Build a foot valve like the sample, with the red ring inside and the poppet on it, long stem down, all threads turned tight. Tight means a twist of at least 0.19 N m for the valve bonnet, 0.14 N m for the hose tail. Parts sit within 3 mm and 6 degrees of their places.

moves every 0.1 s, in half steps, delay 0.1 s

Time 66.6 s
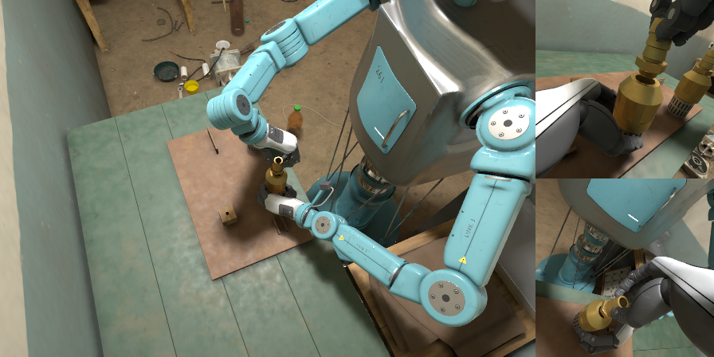C562 R507674352500600500600500494016t515531624i524561625m506562625e509638413 L506708351491559581599501510042t515482624i521426625m504425625e582651269

R502510501m500492497e496496505
R500510500e496496505
R500510500e497496503 Lt506462487
R500498500i499492498e502502501
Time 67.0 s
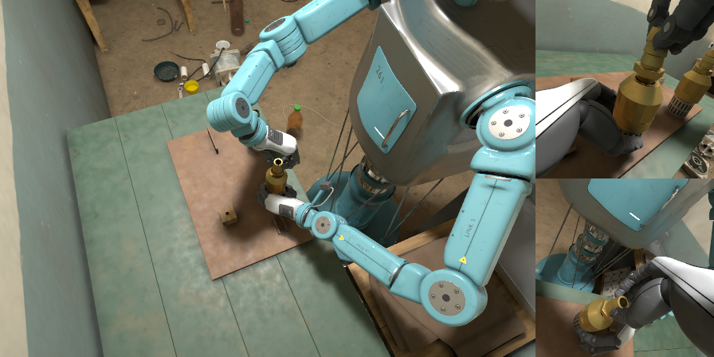C562 R507676352501600499600499494016t515530624i524560625m506562625e508637414 L506708351491559581599501510042t515482624i521426625m504425625e582651269

hold
hold
hold
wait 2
R500500500501550503500e478502556 L504498501500474500500
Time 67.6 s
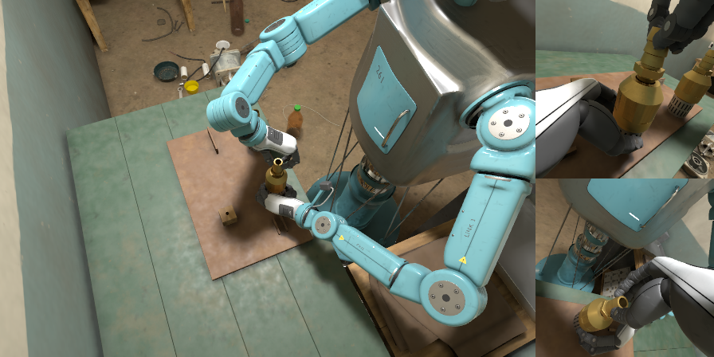C562 R507676352501600499600499494016t515530624i524560626m506562625e509637414 L506708351491559581599501510042t515483624i521426625m504425625e582651269

R500500500501598503500e469518606 L508498502500448500500
R503502503500620500500 L511498504501436498500
R502502501499622497500 L511498504503436499500e563574559
R501500498498622499500t503516495 L510498503502436501500e550570570
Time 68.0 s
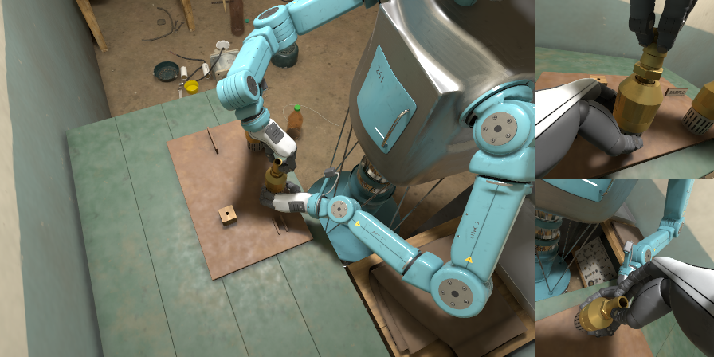C562 R507676352499600500575501434016t514530624i524560626m507562625e504641429 L507708351465559573590500543042t515482624i521426625m504425625e593662275

R500500500498620499500 L508498502500436500500e538566581
R502502501498616499500 L510498503500436500500e530562593
R503502499498616499500 L509498505500436500500e523558601
R501502498500618500500 L507498504502436501500e514552611
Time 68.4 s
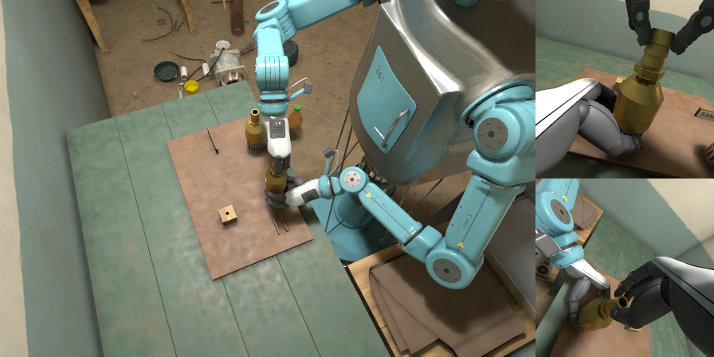C562 R507676352499600500499500400016t515530624i524560626m507562625e505647444 L507708351436559550562500579042t515483624i521426625m504425625e601676291

R499502497500622500500e527540452 L505496506502434501500e503542618
R498500499500622500500 L504496508500434500500
R500500500500620500500e517506417 L504498508500436500500
R500500500500584500500e500482439 L503498505500456500500
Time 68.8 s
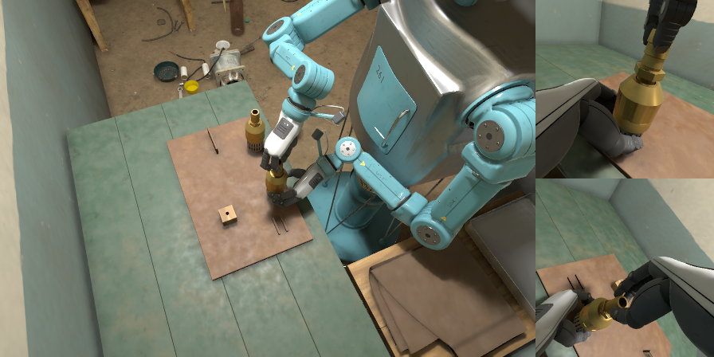C562 R507676352500600500423500436016t515530624i524560626m507562625e511654437 L507708351420558516519500598042t514483624i521426625m504425625e602685315

R498500499501538503500
hold
hold
Rt502514497i498493498m500494498e493494502
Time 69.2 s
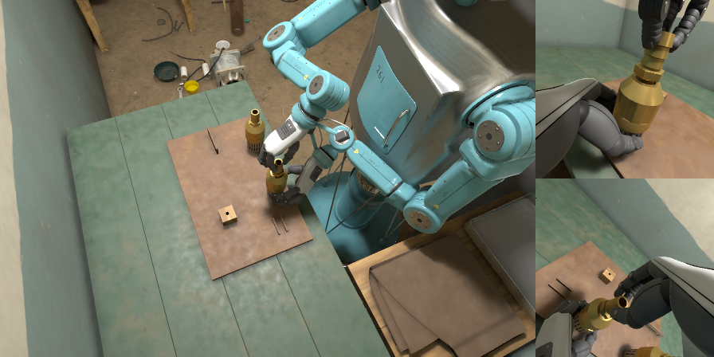C562 R507676352499600500409499459016t515530624i524560626m507562625e511652428 L507708351419558505506500600042t515483624i521426625m504425625e600686326

R500500500500490500500t501506499i499497499m500497499e484482512 L500498500502506501500
R500502500501450498500t500499500i500501500m500501500e472470550 L499498496500526500500
R500506500501406498500 L500498494500550500500
R501506503501382498500t499499500i500502500m500502500 L498498493500562500500
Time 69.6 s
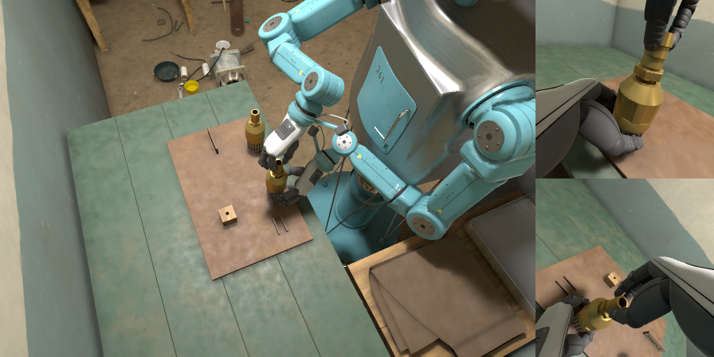C562 R507676351499600500421500439019t516528624i524561626m507563625e508649432 L507708351420559515518500598042t515483624i521426625m504425625e601686322

R501504503499378497500t499498500i500502500m500502500 L496496492502564501500e503466377
R502502501498384499500t499496500i500504500m500505500e475450547 L496496492502560501500
R501502498498392499500i500508499m500506500e471430520 L496496492502558501500
R498502499499398497500t500499500i499506499m500504500e477438493 L495498494502556501500
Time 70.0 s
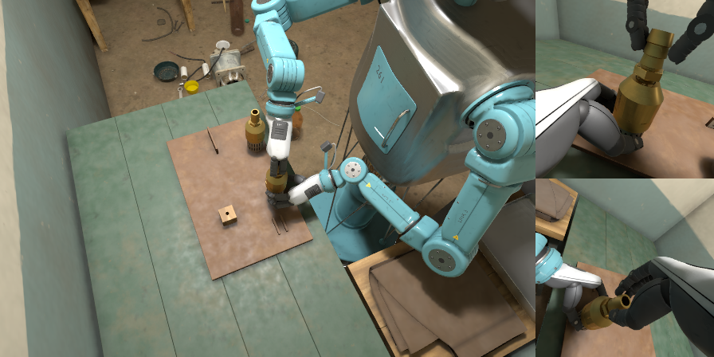C562 R507678352499600501493501400026t515525624i525565626m507567625e502641446 L507708351434559547559500581042t515483624i521426625m504425625e603679298

R496500499499402497500i499503500m500501500 L495498496500552500500t507461487i499524493m500514496
R498502499499400497500 L495498496500552500500
R500504500498392499500i500499500 L493498496500558500500
R501504498498382499500 L493498496502562501500e440430435
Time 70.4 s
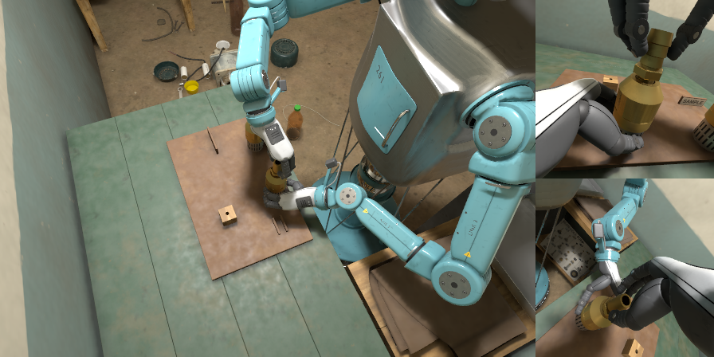C562 R507678352500600501561501421030t515525624i524570626m507569625e500633441 L507708351457559569585501552042t516483624i521426625m504425625e599669282

R501502498500378500500 L492498498503564499500
R500500500500388500500e523458386 L492498498501558498500
R502498501500432500500 L495496496500536500500
R499498502499474502500
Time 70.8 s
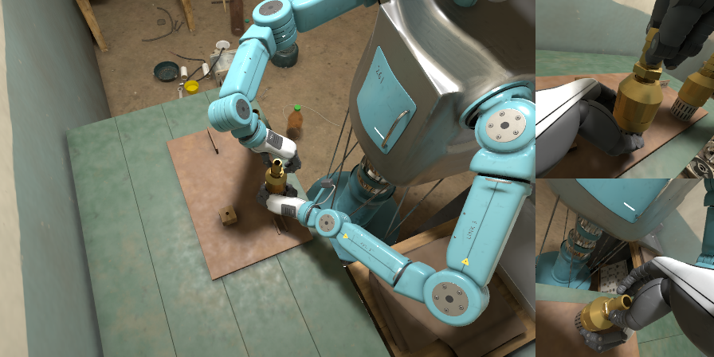C562 R507679352501600500599499489029t515525624i524569625m507569625e503629419 L506708351489559580599501513042t516483624i521426625m504425625e585654270

L501498503501502498500
R500500500
hold
Lt504461487
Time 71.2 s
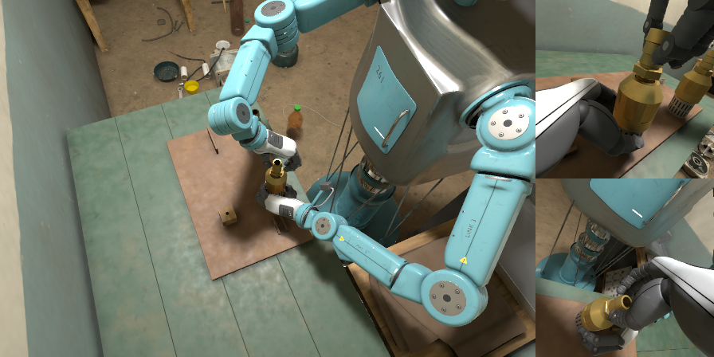C562 R507678352500600500600500494029t515525624i524569625m507569625e504627415 L506708351491559581599501510042t516483624i521426625m504425625e582652270

hold
hold
L501498503
hold
hold
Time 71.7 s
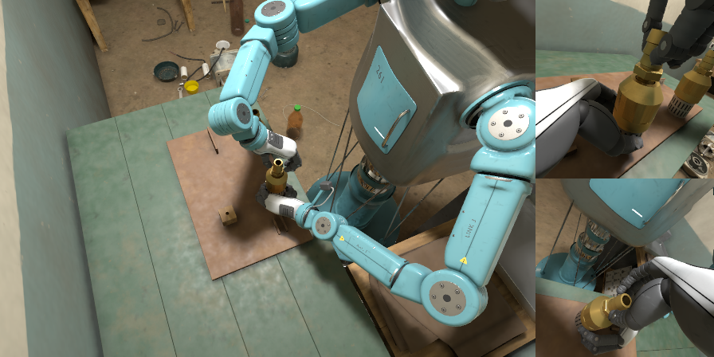C562 R507678352500600500600500494029t515525624i524569625m507569625e504627415 L507708351491559581599501511042t515483624i521426625m504425625e582652270

Rm500499500
Rt500506500i500494500m500493500e497492501
R500500500500502500500t500510500i500490500m500489500
Rt500505499i500498500m500498499
Rt500508497i499498499m499498498 L500498500500498500500
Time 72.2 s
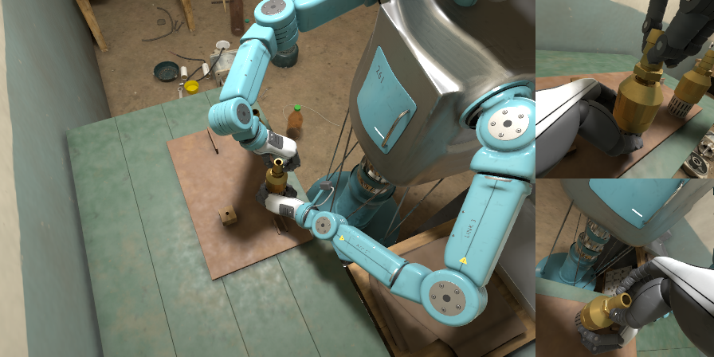C562 R507679352500600500600500493020t516529625i524564626m507563626e504626416 L507708351491558581599501510042t515483624i521426625m504425625e582652270

R501500503500502500500t501514495i499496498m499496497
R502498501500510500500t501514496i499494498 L500498500500494500500
R500498500500550500500t501514496i499493498m500494498e481504553 L504498501501474498500
R500500500500594500500m500493498 L508500502501450498500
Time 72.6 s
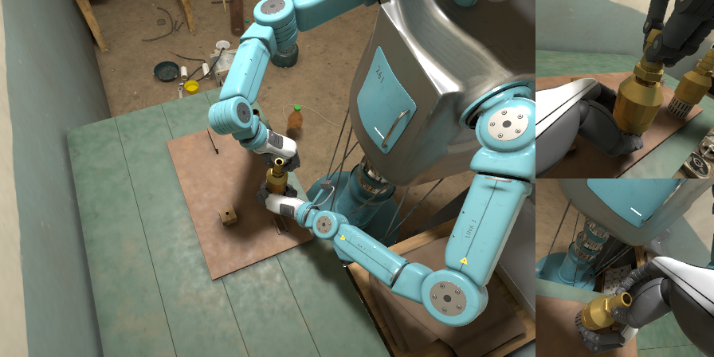C562 R507679352500600500600500490018t515531624i524564625m506563625e504626417 L507708351489559580599501512042t514483624i521426625m504425625e584653270

R501500503500616500500t503513496 L510500503500438500500
R501498503500618500500m500494498e483496610 L510498503500436500500e566574564
R502498501498608499500t503514496 L508498502500442500500e546562567
R500498500498596499500 L506498502502448501500e534554567
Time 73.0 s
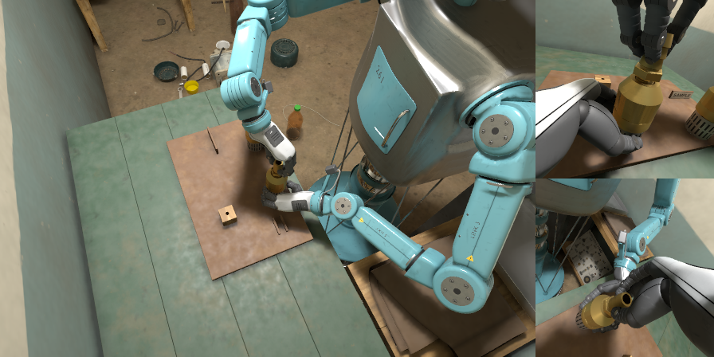C562 R507679352499600501566501425017t515531624i524563625m506563625e498627437 L507708351460559570587501549042t514483624i521426625m504425625e598667279

R500498500498588499500 L505498504502452501500
R500500500501584498500e496472520 L505498504500454500500
R502500501501582498500 L505498504500456500500
R502500501500584500500 L505498504500456500500
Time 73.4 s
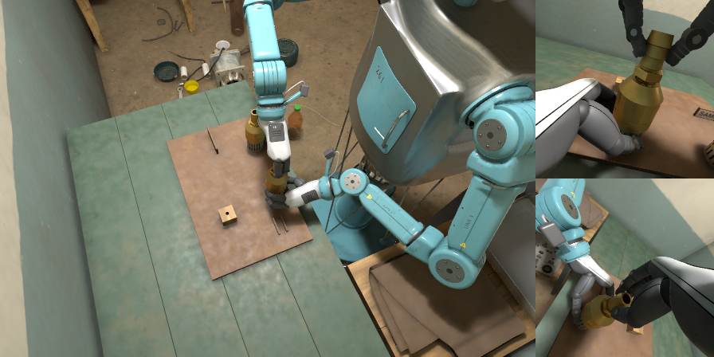C562 R507679352500600501507501400017t515531624i524563625m506563625e497622447 L507708351438558552564500576042t514483624i521426625m504425625e604677293

R500500500500596500500 L505498506500450500500e505534592
R498500499500608500500 L504498508500444500500
R498500499500616500500 L504498508500440500500
R498500499499612502500 L504498508502442501500e483514608
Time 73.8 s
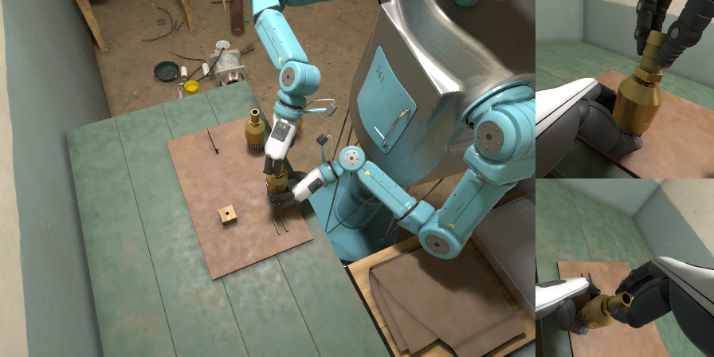C562 R507679352501600501443501418017t515532624i524564625m506563625e498626442 L507708351423558527533500594042t514483624i521426625m504425625e605684313

R498498499499574502500 L503498505502462501500
R498498499501530503500
R500498500502506501500 L502498501500498500500
hold
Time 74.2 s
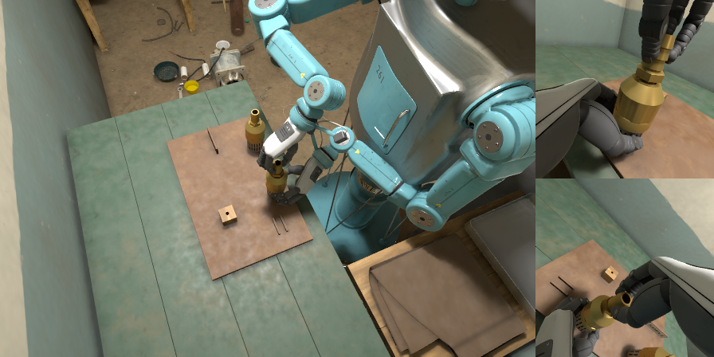C562 R507679352500600499409500458017t515532624i524564625m506563625e501631430 L507708351419558505506500600042t515483624i521426625m504425625e602686327

Rt502510497i499494498m500496498
Rt501503499i500498499m500498499
R500500500500492500500t500499500i500501500m500501500 L500498500500506500500
R500500500500450500500t500499500i500502500 L499498496500526500500
R500500500500406500500t500499500i500502500m500502500e483470576 L500498494500550500500
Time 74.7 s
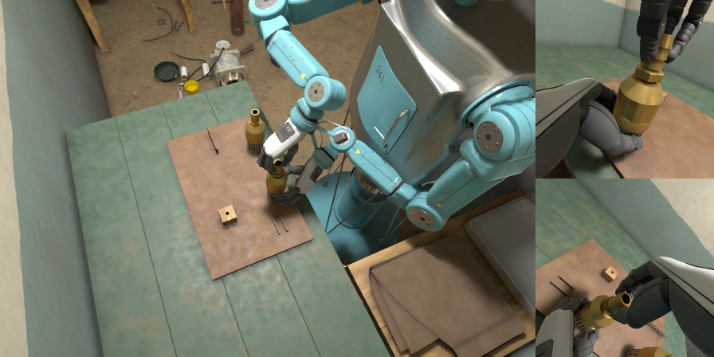C562 R507679352500600500410500457019t515530624i524564625m506563625e500631431 L507708351419558506507500600042t515483624i521426625m504425625e602686327

R499500502500384500500t500499500i500503500m500503500 L498498493500562500500
R501500503501384498500t500498500m500503500e489452563 L495498494500562500500e501470381
R502500501499396497500t500498500 L495498494502554501500
R498498499498410499500t500498500m500502500 L497498495502546501500
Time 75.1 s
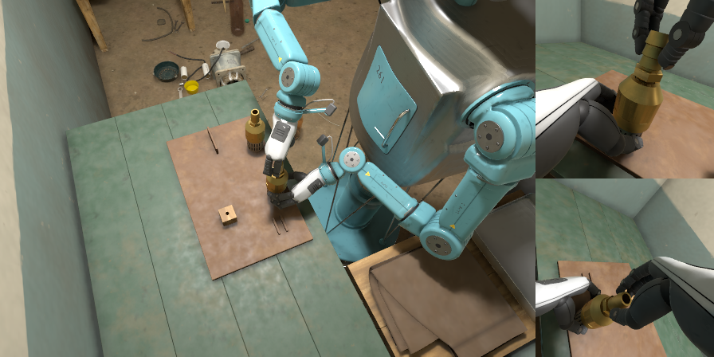C562 R507679352500600502463501407024t515528624i524567625m506566625e497623445 L507708351428559536545501589042t515483624i521426625m504425625e605682306

R498498499498420499500t500498500i500501500 L497498497502542501500
R498498499498422499500 L495498496500542500500e480460431
R501498498498420499500 L495498496500542500500
R501500498500416500500e508550461 L495498496500544500500
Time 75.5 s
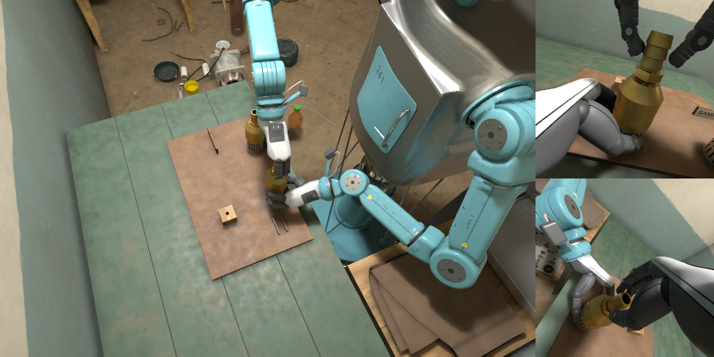C562 R507679352500600501523501403027t515526624i524568625m506568625e497619445 L507708351443559558571500570042t515483624i521426625m504425625e603675290

R502500501500404500500t500499500m500501500 L494498498502550501500
R501502503501390498500 L492498498502558501500
R500500500500380500500 L492498498500564500500
R503500499500380500500e530482375 L492498498500564500500
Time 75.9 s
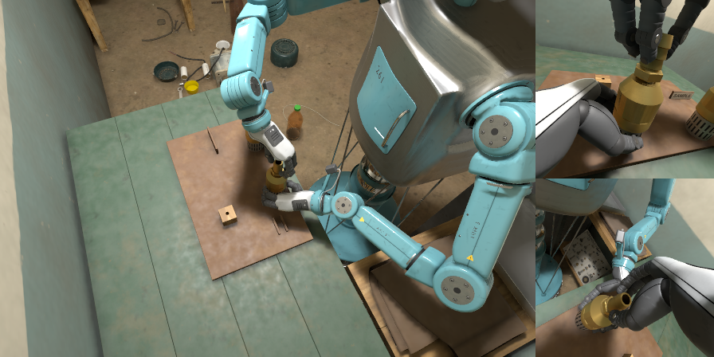C562 R507679352500600500579500439029t515525624i524569625m506569625e499627433 L507708352467558574592501540042t515483624i521426625m504425625e596664277

R503498499500416500500 L495498496501542498500
R500498500499464502500 L497498497501518498500
L500498500
hold
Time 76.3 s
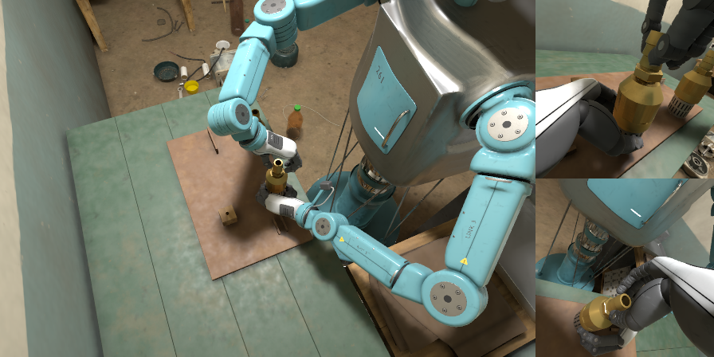C562 R507679352501600500600499493029t515525624i524569625m506569625e504625416 L507708351491558581599501510042t515483624i521426625m504425625e583652270

Rt500501500m500499500
Rt500506500i500494500m500494500
R499498502t500508500i500492500m500492500 L500498500500498500500
Rt500503500i499499500m500499500
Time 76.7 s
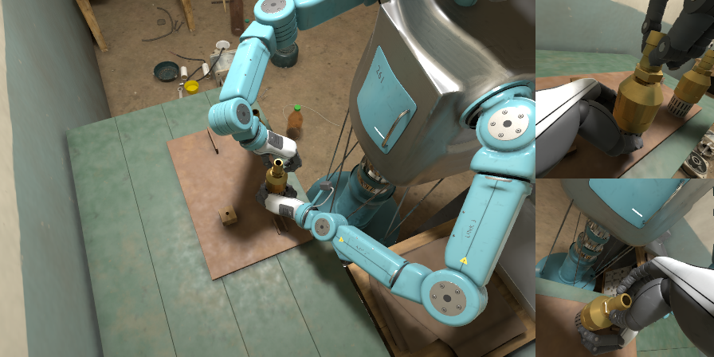C562 R507679352500600500600500494026t515527624i524567625m506567625e504625416 L507708351492559581599501510042t515483624i521426625m504425625e583652270

R500498500500502500500t501507498i499499499m500499499 L500498500
Rt502513496i499497499m500497498
R500500500500504500500i499495499m500495498 L500498500500496500500
R500500500500540500500t501513496i499493498m500494498 L503498503500478500500e534532513
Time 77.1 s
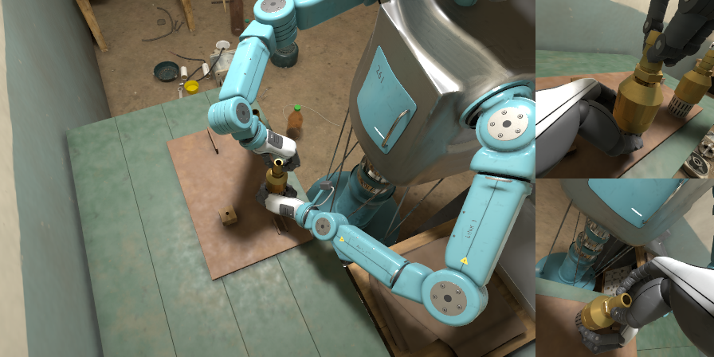C562 R507679352500600500600500493019t515531624i523564625m506564625e504625416 L507708351491559580599501511042t515483624i521426625m504425625e583653270

R500500500502586501500m500493498e473506588 L507498504501454498500
R501500503500614500500 L509498505501440498500
R501500503500620500500t502513496 L510500503502436501500e575578567
R500500500498610499500 L510500503502442501500e558566570
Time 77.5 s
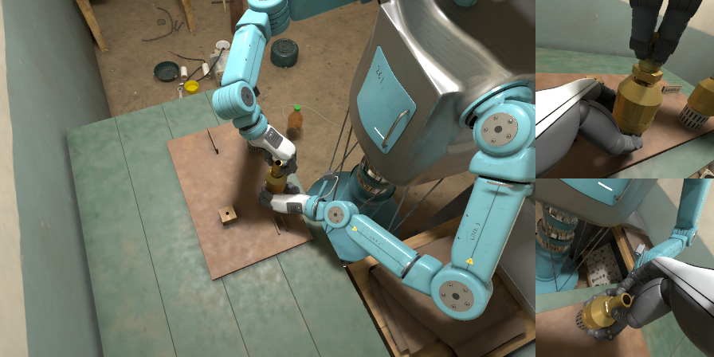C562 R506679352499600501583501445017t515531624i523563625m507564625e499626431 L506708351470559575593500537042t514482624i521426625m504425625e594663276

R501500498498594499500 L508498502500448500500e542554567
R501500498498584499500 L508498502500454500500e531546568
R500500500501580498500e498484527 L508498502500456500500e526542571
R502500501501580498500 L507498504500456500500e521538574
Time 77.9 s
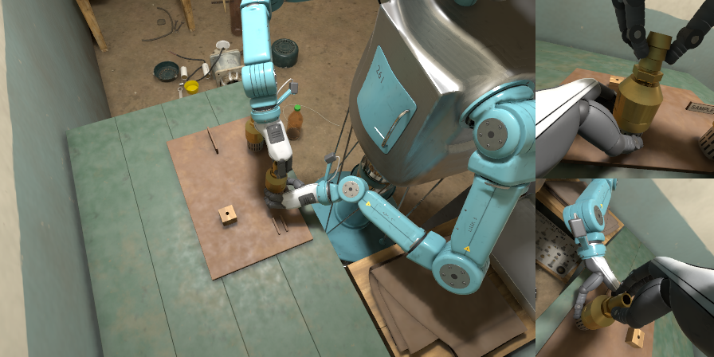C562 R507679352499600500527501404017t515531624i523563625m507564625e497621445 L507708351444559559573500569042t515483624i521426625m504425625e604675290

R500500500500582500500 L505498504500456500500e516536578
R498500499500592500500 L505498504500452500500
R498500499500604500500 L505498504502446501500
R498500499499614502500 L505498506500440500500e495524611
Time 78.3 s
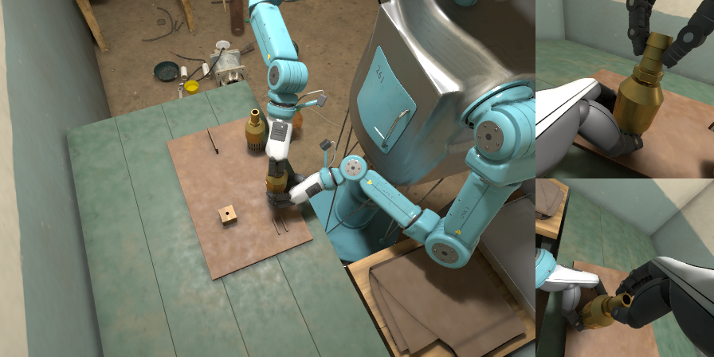C562 R507679352500600501468501405017t515531624i523563625m507564625e497622445 L507708351428559538547500588042t514483624i521426625m504425625e607683307

R498500499499618502500 L505498506500438500500
R498500499499590502500 L503498505500452500500
R500500500500544500500
R499500502500512500500 L502498501500494500500
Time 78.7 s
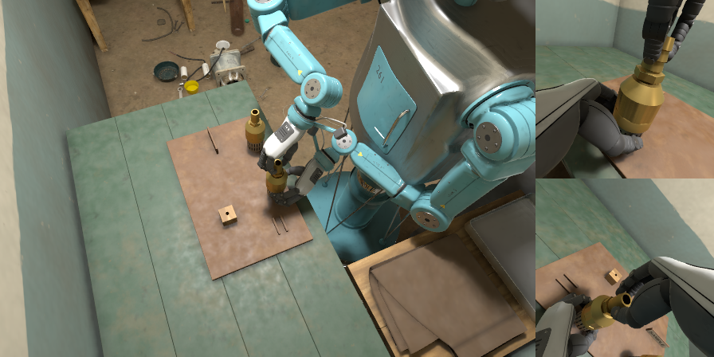C562 R507679352500600500411500454017t515531624i523563625m507564625e500629431 L507708351419558507508500600042t514483624i521426625m504425625e604686329

hold
Rt502512497
Rt501506499i500497500m500497499
Rt499500500i500501500m500501500 L503498499500502500500
R498500499500468500500t500499500 L501498496500518500500
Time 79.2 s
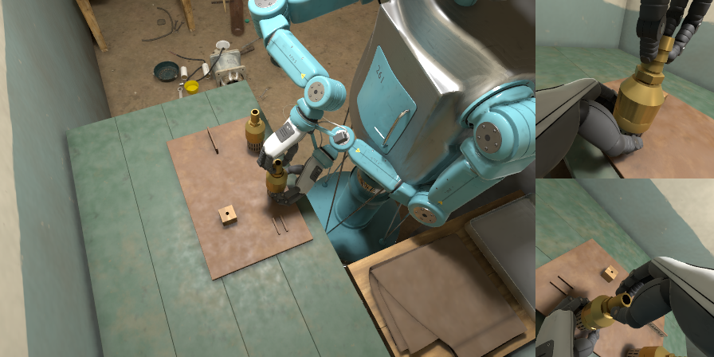C562 R507679352500600500409500458018t515531624i523563625m507563625e500630430 L507708351419559504505500600042t514483624i521426625m504425625e604686330

R498500499500422500500t500499500i500502500m500502500 L500498494502542501500
R500500500500390500500t500499500i500502500m500503500e485466583 L498498493502560501500e515486383
R502500501500382500500t500499499i500502500 L497498495500564500500
R502500501500390500500e490446547 L495498494500560500500
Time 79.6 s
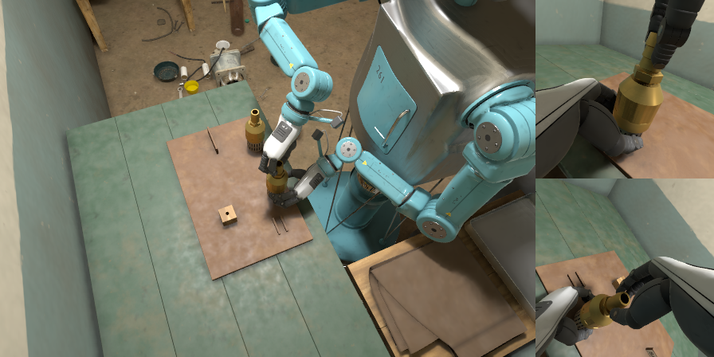C562 R507679352500600501437501422022t515528624i524566625m507566625e498626440 L507708351423559524530500595042t515483624i521426625m504425625e607685317

R500498500498404499500 L497498497502550501500
R498496499499416497500t500499500m500501500 L497498497502544501500
R498498499499420497500 L495498496500542500500e479462425
R501498498498420499500t500498501i500501500e503524482 L495498496500542500500
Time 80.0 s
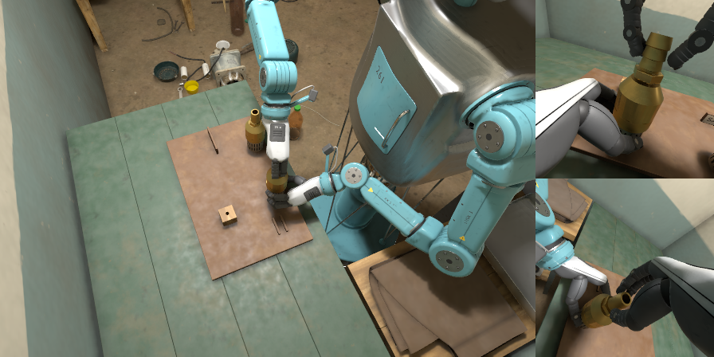C562 R507679352500600501503501400025t515528623i524567625m507567625e496618446 L507708351437559551563500577042t515483624i521426625m504425625e606679297

R501500498498418499500e507550471 L495498496500544500500
R503500499498410499500 L494498498502548501500
R502500501500396500500t500499500i500501500m500501500 L494498498502556501500
R500500500500384500500 L494498498500562500500
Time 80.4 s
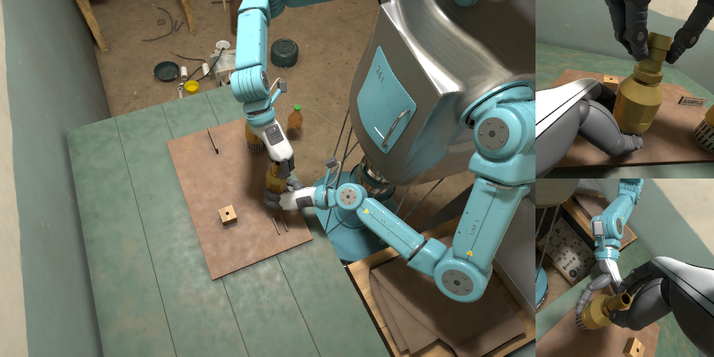C562 R507679352500600500559500419027t515526624i524568625m507568625e498625440 L507708352456559568585501553042t515483624i521426625m504425625e600670282

R501500498500378500500 L492498498500564500500
R503498499500398500500 L493498496501552498500
R502498501500446500500e518484443 L495498494501528498500
R499500502499484502500
